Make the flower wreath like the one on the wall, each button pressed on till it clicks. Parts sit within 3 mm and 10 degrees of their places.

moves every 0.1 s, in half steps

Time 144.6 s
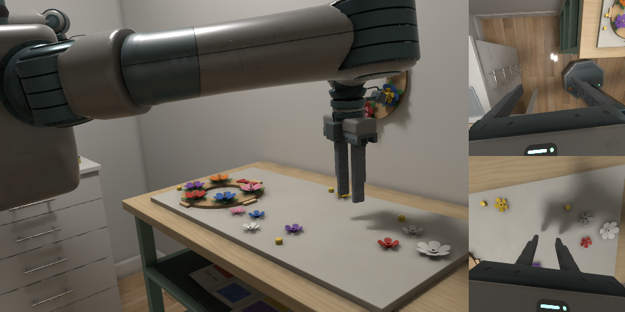C513 R556576473500600500530500405045e540493390 L371528595500600500566500425128e288458577

R612500398500498500500
R606514405
R593528413501498498500
R567542439e496512486
R541544462e501514498
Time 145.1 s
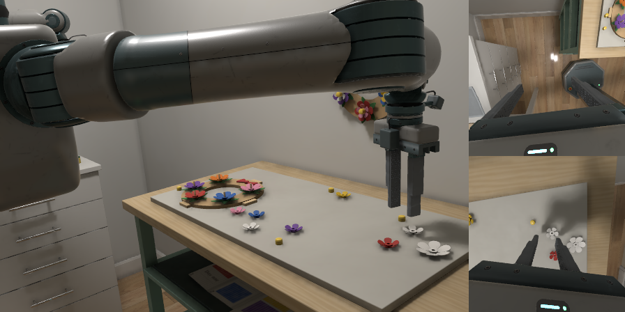C513 R577579455499600501531501405045e537496381 L371528595500600500566500425128e288458577

R518534482
hold
hold
hold
hold
hold
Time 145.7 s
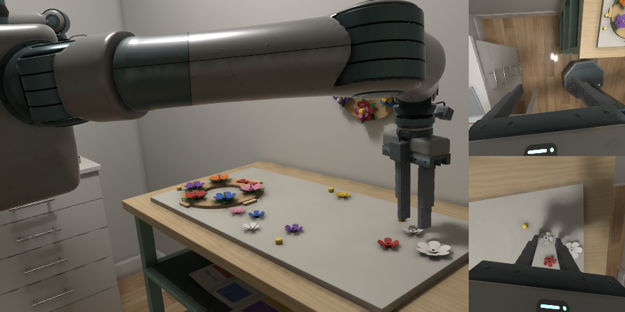C513 R579584453500600500531500405045e537497381 L371528595500600500566500425128e288458577

hold
R498498501
hold
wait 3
R498510499
R498520499
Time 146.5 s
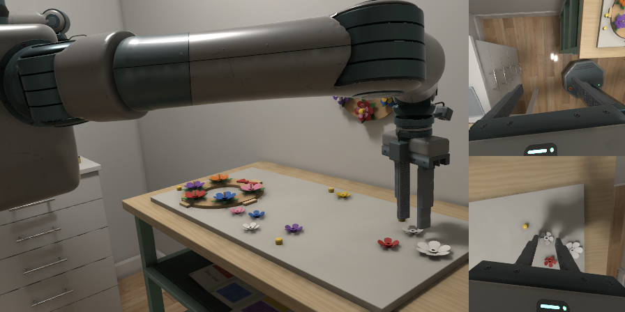C513 R579585453500600500531500405045e537497381 L371528595500600500566500425128e288458577

R498528499
R498530499
R498522499
hold
hold
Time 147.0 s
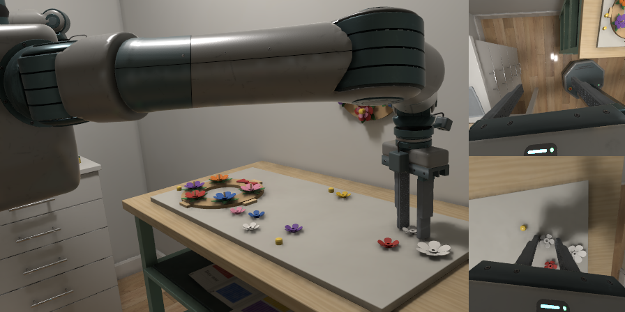C513 R579589454500600500531500405045e537499382 L371528595500600500566500425128e288458577

R498498499500500500497
R498498499500500500496
R500500500
R500500500500500500497
hold
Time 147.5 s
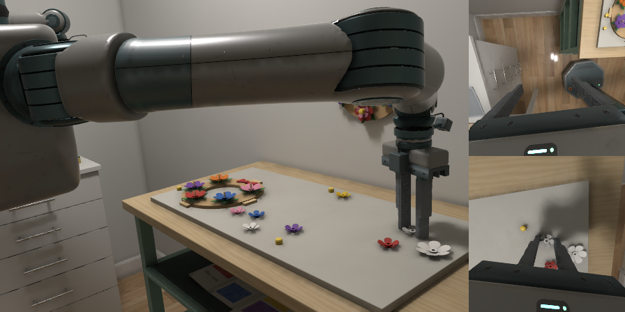C513 R579590454500600500531500405038e538499382 L371528595500600500566500425128e288458577

R499498498500500500497
hold
hold
hold
R498498499500500500497
R498498499500500500496
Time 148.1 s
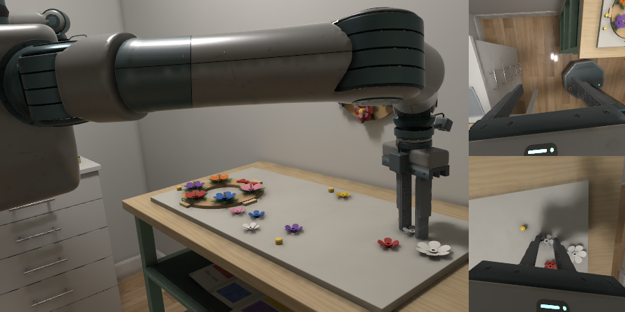C513 R579589453500600500531500405034e538500382 L371528595500600500566500425128e288458577

hold
hold
hold
R498482499500500500497
R498464501500500500496
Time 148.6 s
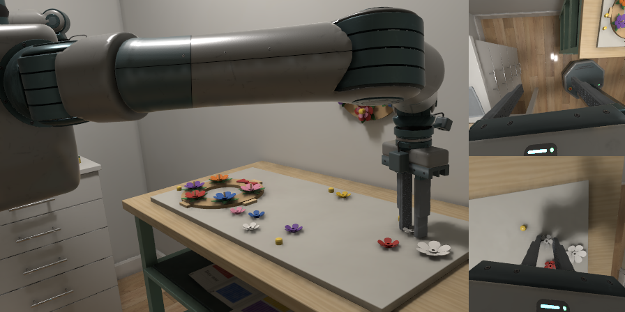C513 R579589454500600500531500405030e538499382 L371528595500600500566500425128e288458577

R488434513500500500509
R473416527500500500497
R448424555e506464523
R424446577
R408472595
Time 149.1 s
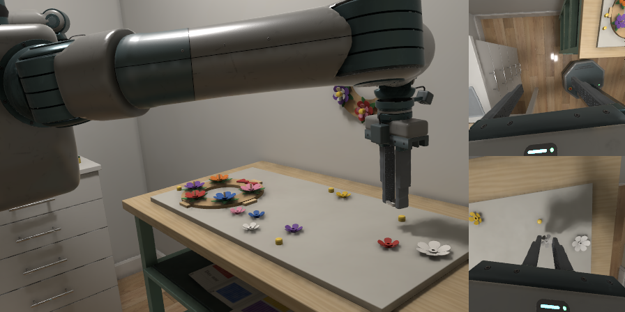C513 R571576462500600500531500405028e538494384 L371528595500600500566500425128e288458577

R400488603
R398496607
R396498608
R396498608500500500497e515492595
R396498608500500500496e513492602
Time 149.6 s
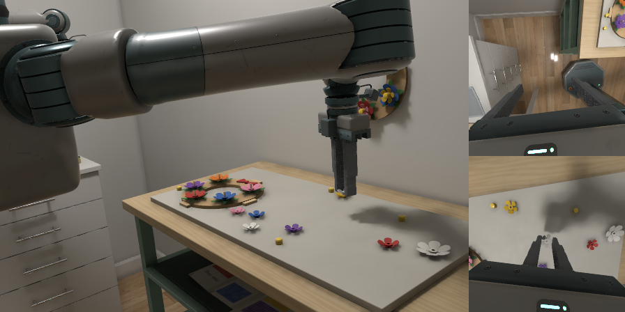C513 R551575483500600499531499405027e541493398 L371528595500600500566500425128e288458577

R396498608502500501509e509492607
R398498607502500501497e505492608
R397498606502500501496
R398498607502500501509
R397498606500500500497
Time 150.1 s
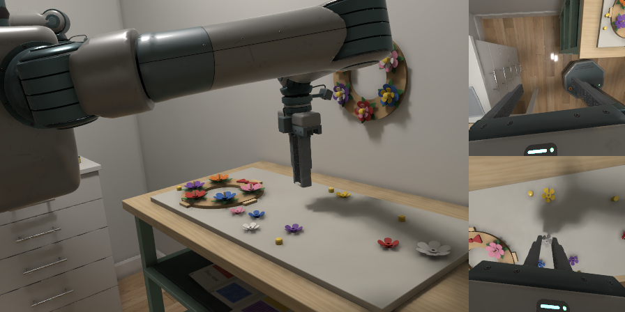C513 R531575505501600500531500405026e542491420 L371528595500600500566500425128e288459576

R397500606
R397500606500500500509e479502632
R398500607502500501509e472498627
R403502604
R409508593
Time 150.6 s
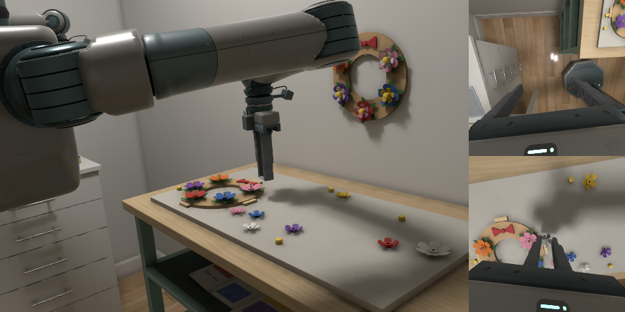C513 R511576526501600499531499405026e538491445 L371528595500600500566500425128e288459577

R430514573
R449520549
R473518525
hold
R498504501
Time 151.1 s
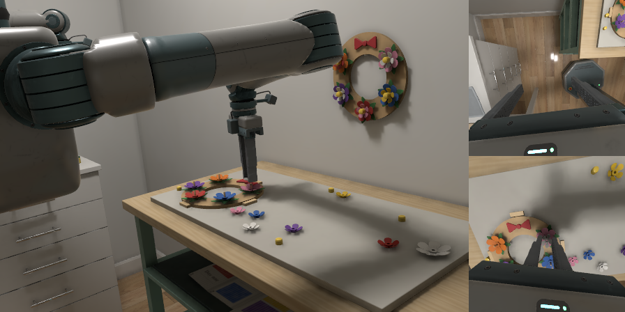C513 R503579535500600500531500405026e533493457 L371528595500600500566500425128e288459576

hold
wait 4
R501498496
R502498494
hold
hold
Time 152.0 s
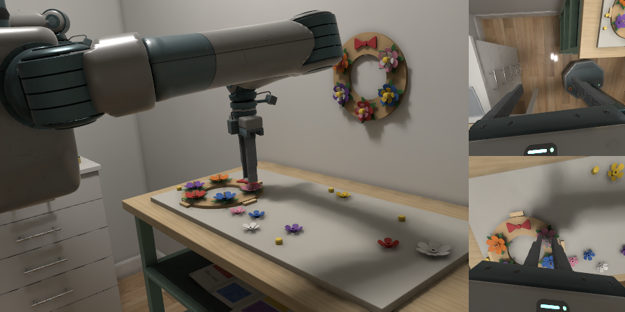C513 R503579534500600500531500405026e534493457 L371528595500600500566500425128e288459576

hold
R499498498
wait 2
R499500498
R499504498
R499508498
R501510498
R501512498
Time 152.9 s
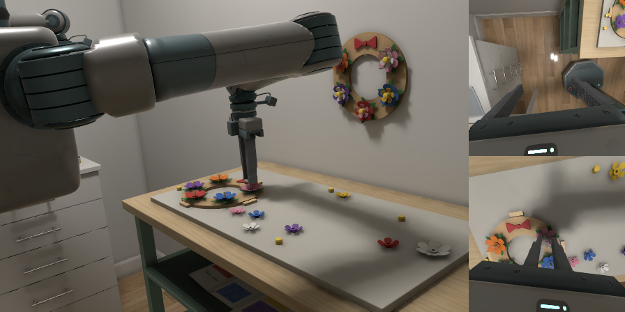C513 R503580534500600500531500405026e534494457 L371528595500600500566500425128e288459576

R501510498
R499508498
hold
R499504498500500500509
R501500498500500500509
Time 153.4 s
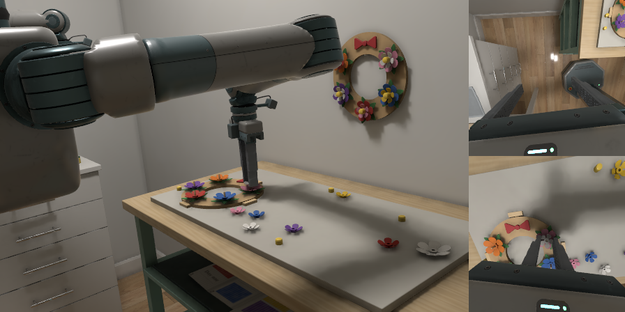C513 R503582535500600500531500405031e533495457 L371528595500600500566500425128e288459576

R499498498500500500509
R499498498500498500509
hold
R501498498500500500509
hold
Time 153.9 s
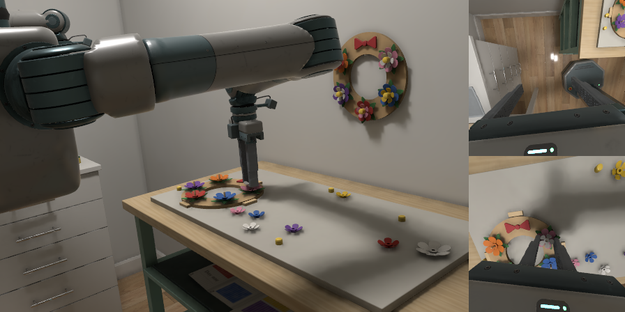C513 R503582535500600500532500405036e533495457 L371528595500600500566500425128e288459576

hold
R499498496500500500509
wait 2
R501504498
R501508498
R501510498
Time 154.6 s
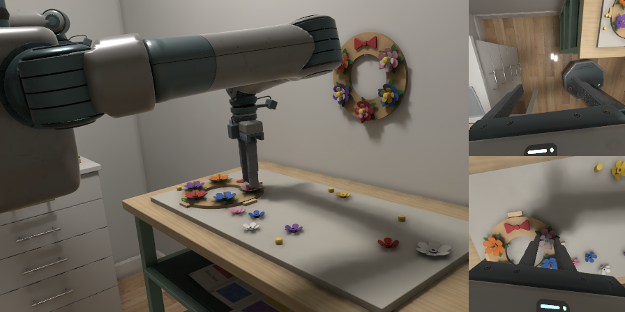C513 R503582535500600500532500405037e533495457 L371528595500600500566500425128e288459576

R499506498500500500510
R499502498500500500509
hold
hold
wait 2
R501482496
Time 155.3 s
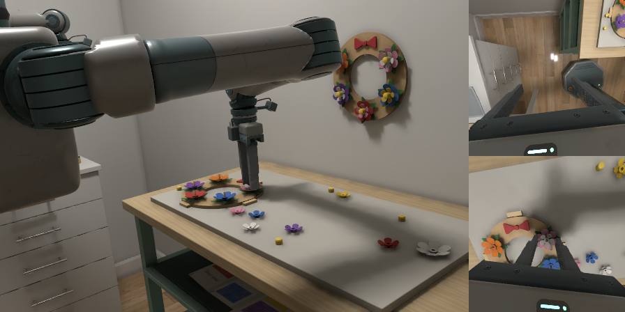C513 R503583535500600500532499405046e533496458 L371528595500600500566500425128e288459576

R505468491
R521456467
R538456436
R556466406e532474403
R567480389
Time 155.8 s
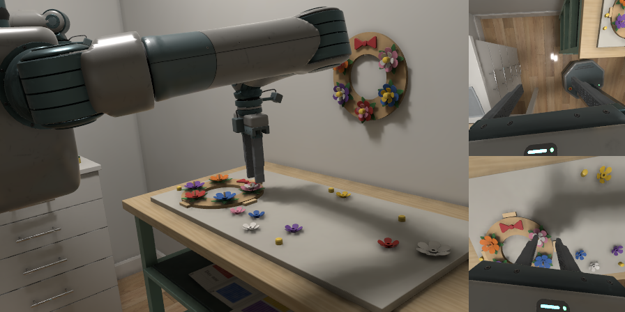C513 R508577527500600500532500405046e536492449 L371528595500600500566500425128e288459576

R575492378
R578496375500498500500
R578498373
R576498373e514502366
R576500373e506498364
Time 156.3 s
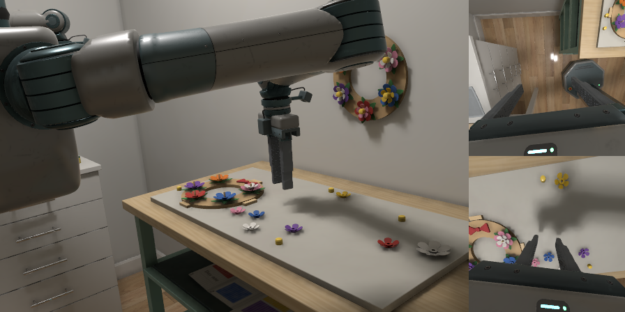C513 R523576504500600500532500405046e542491422 L371528595500600500566500425128e288459576

R576500373
R578500373
R578498375
R578498375500498500500
R578498373e476506380
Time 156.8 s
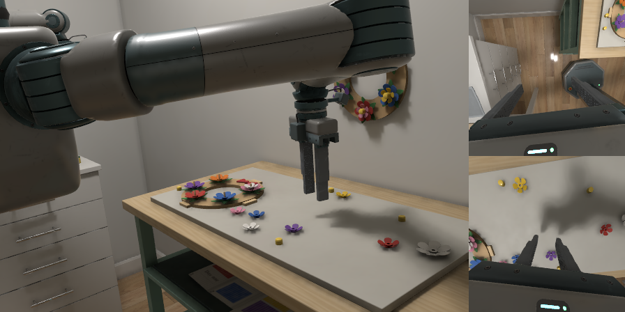C513 R538576480500600500533500405046e541492396 L371528595500600500566500425128e288459576

R576498373e472504387
R576498373
R576500375
R575502377
R570516387
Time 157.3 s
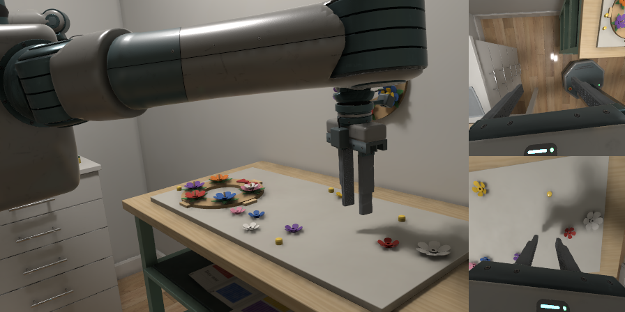C513 R554576455500600501533501406046e534494373 L371528595500600500566500425128e288458577

R559530401
R542542429
R525544458
R510532480498498499500
hold
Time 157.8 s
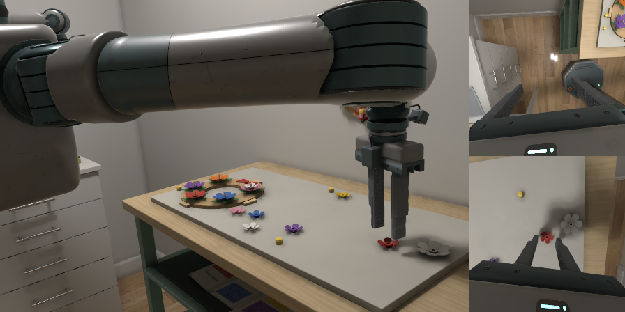C513 R562583442500600500534500406046e530498365 L371528595500600500566500425128e288458577

hold
hold
R498500499
hold
hold
hold
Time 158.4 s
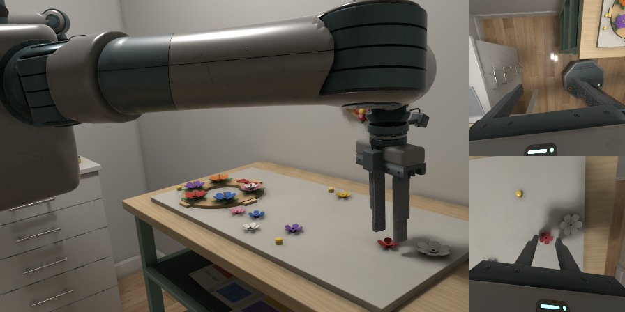C513 R563584442500600500534500406046e531498365 L371528595500600500566500425128e288458577

hold
R498498501
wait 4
R498508499
R498520499
R498528499500502500500e503502509
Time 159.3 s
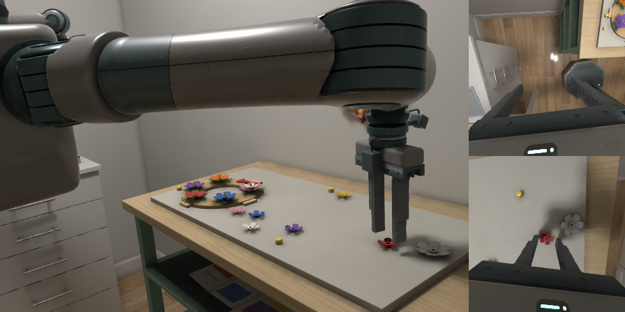C513 R562585442500600500534500406046e531498366 L371528595500600500566500425128e288458577

R499530498
hold
R499512498
hold
R498500499500500500497
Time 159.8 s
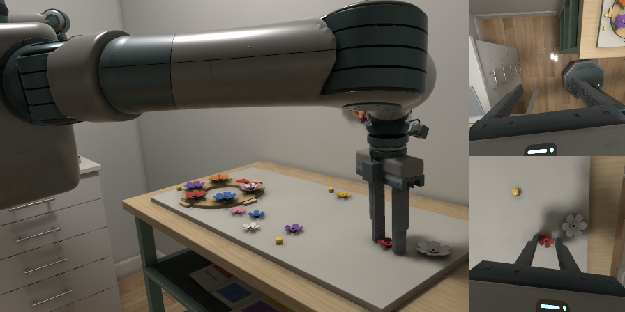C513 R562589442500600500533500406046e531499366 L371528595500600500566500425128e288458577

R500500500500500500496
hold
R500500500500500500497
R498498499
R498498499501500498497
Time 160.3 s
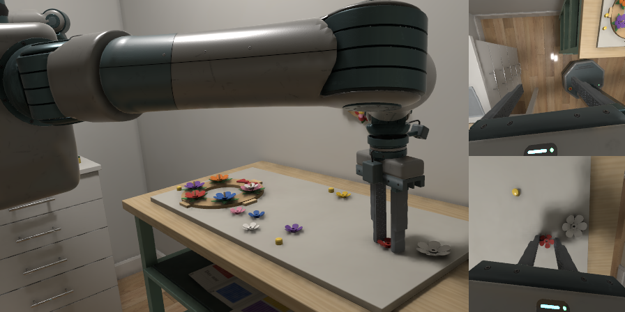C513 R563590442500600500533500406039e531499367 L371528595500600500566500425128e288458577

hold
hold
R499498498500500500497
hold
hold
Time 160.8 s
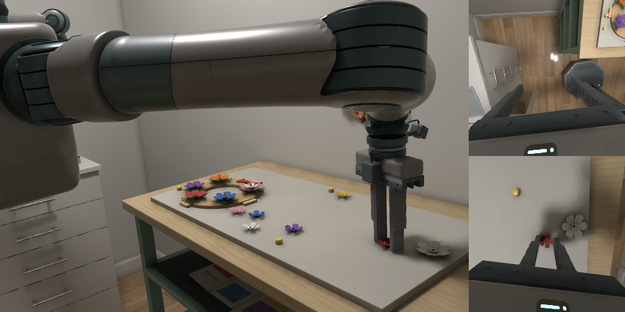C513 R562589442500600500533500406034e531499367 L371528595500600500566500425128e288458577

R498498499500500500497
hold
hold
R498498499500500500497
hold
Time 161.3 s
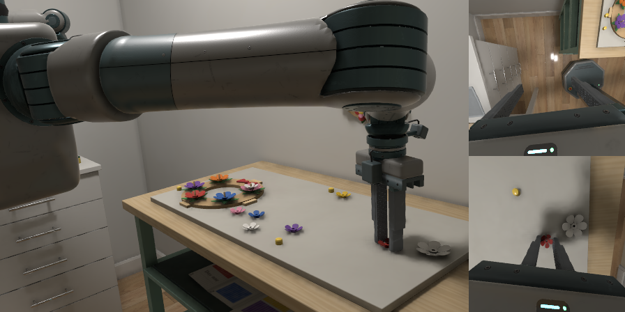C513 R562589442500600500533500406030e531499367 L371528595500600500566500425128e288458577

hold
hold
R499482498500500500497
R498464501500500500496
R490434514502500501509
R477416533500500500497
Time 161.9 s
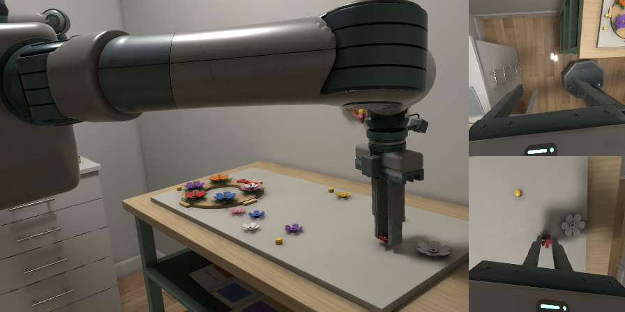C513 R562585443500600500533500406027e531498366 L371528595500600500566500425128e288458577

R455424564
R439448592e528474561
R424474613e535476584
R419488622
R416494625
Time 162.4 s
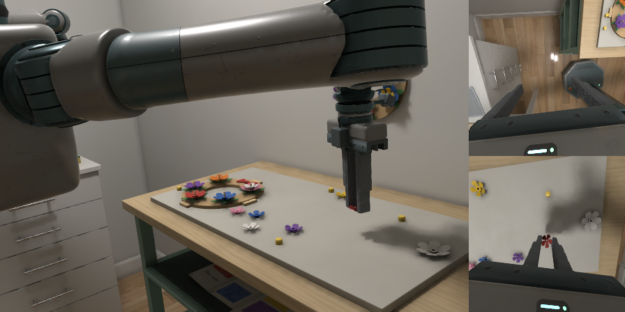C513 R551576460500600500533499406026e536493377 L371528595500600500566500425128e288458577

R416496625
R417498623
R416500625e525488625
R416500625
R416498625
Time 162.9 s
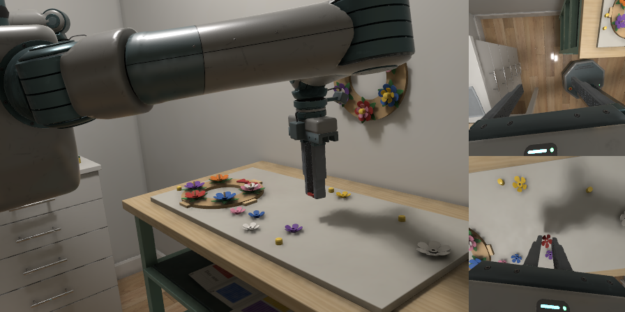C513 R535575484500600499533499406026e541491402 L371528595500600500566500425128e288458577

R416498625
R417498623
R417498623e492500642
R417498623e484498642
R416498625e475496643
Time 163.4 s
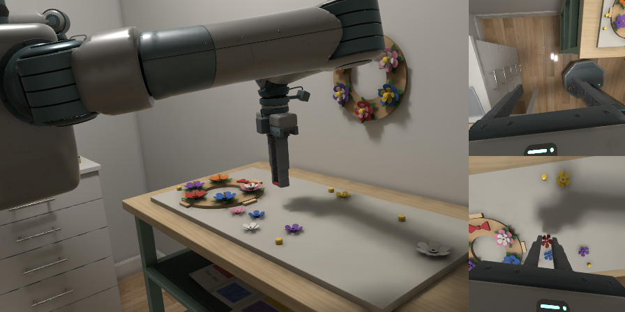C513 R519575509500600499533499406026e541490429 L371528595500600500566500425128e288458577

R416500625e467500643
R416498625
R417498623
R417498623
R417498623
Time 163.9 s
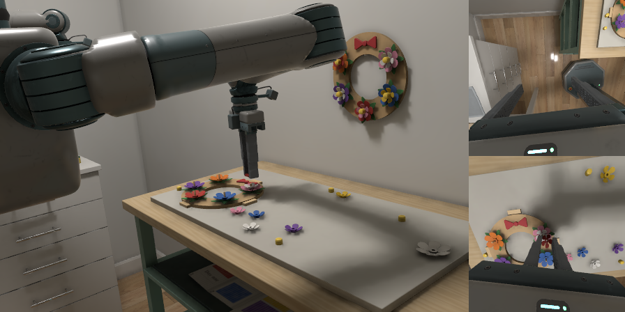C513 R502575534500600499533499406026e533491457 L371528595500600500566500425128e288459576

R418498624
R417498623
R420502618e422512618
R425506609e421512608
R443516585
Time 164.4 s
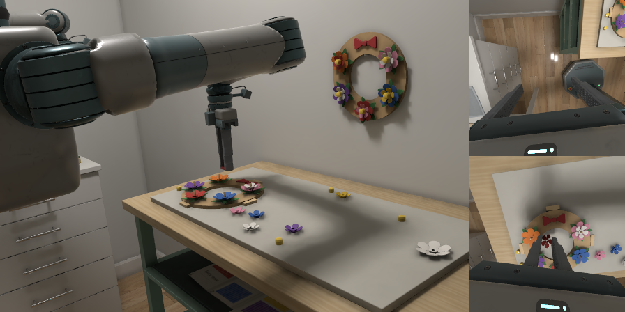C513 R486576558500600499533499406026e519493481 L371528595500600500566500425128e288458576

R460524557
R479520529
R490510512
hold
hold
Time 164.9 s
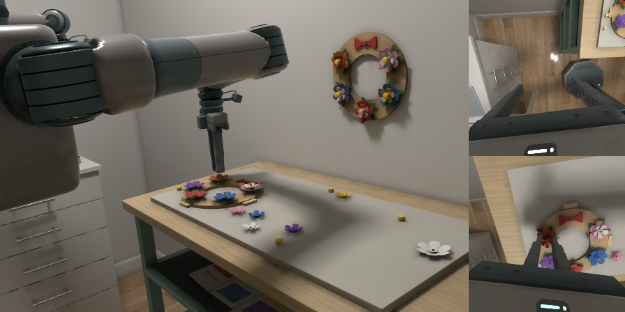C513 R481579565500600499533499406026e513495488 L371528595500600500566500425128e288458577

hold
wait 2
R501498496
R502498494
hold
hold
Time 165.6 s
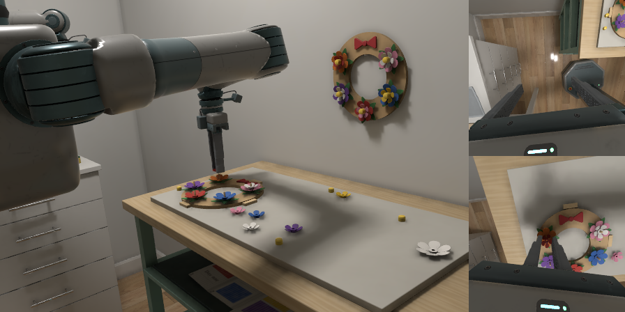C513 R481579565500600500533500406026e513495488 L371528595500600500566500425128e288458577

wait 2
R501500498
R501504498
R501508498
R499510498
R499512498
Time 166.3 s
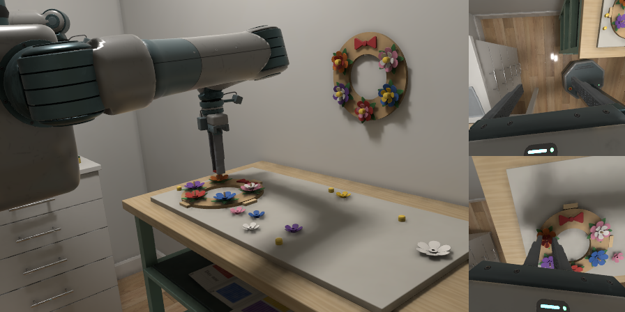C513 R482580565500600499533500406026e513496488 L371528595500600500566500425128e288458577

R499510498
R501508496
hold
hold
hold
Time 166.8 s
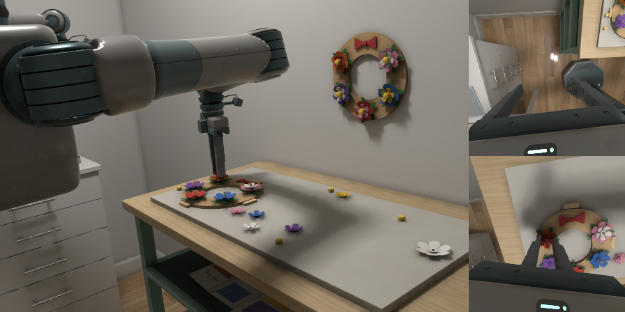C513 R482582565500600500533500406031e513497488 L371528595500600500566500425128e288458577

R499498498502500501497
hold
R499498498500500500497
hold
hold
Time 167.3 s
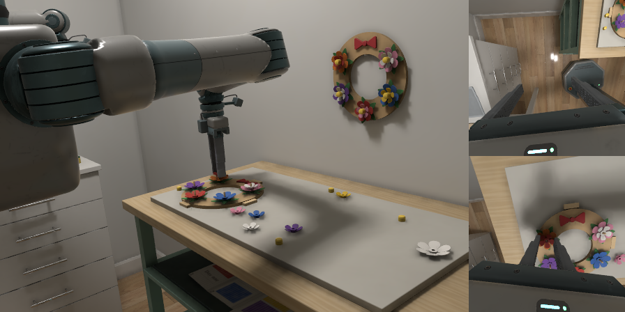C513 R482582565500600500533500406036e513497488 L371528595500600500566500425128e288458577

R499498498500500500509
hold
hold
R501502498
R501508498
hold
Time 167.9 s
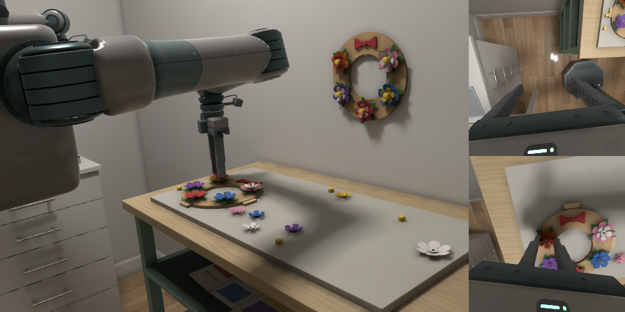C513 R482582565500600500533500406037e513498488 L371528595500600500566500425128e288458577

R499504498500500500510
R499500496500500500509
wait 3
R501498498
hold
hold
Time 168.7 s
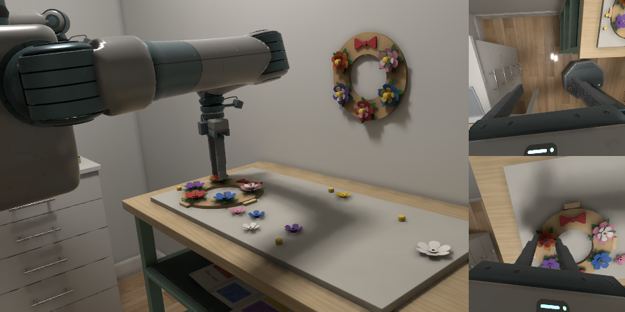C513 R482583565500600499533500406046e513498488 L371528595500600500566500425128e288458577

hold
R501480496
R507464492
R535454475502496499500
R566456453502492499500
R600470434500490500500
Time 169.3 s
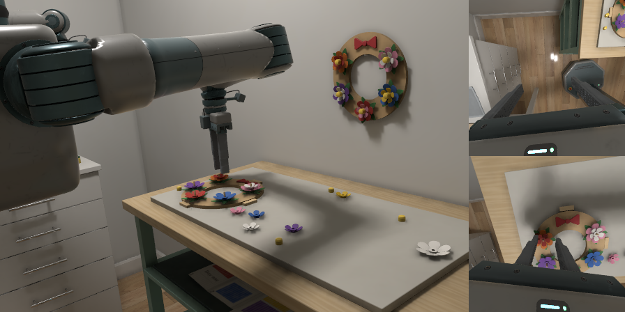C513 R485578563500600500535500406046e516495484 L371528596500600500566500425128e288458577

R618482421500488500500
R626494415499486502500
R629496414500486500500
R627498413500486500500
R627498413498486499500e547498408
